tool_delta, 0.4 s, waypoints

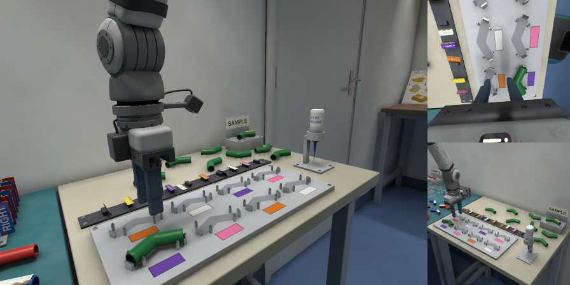R -109 174 333, 0 100 0, 60 0 -80, 36. Camera 235, -1 25 97, 100 4 0

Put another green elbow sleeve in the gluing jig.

R552360500500500499500
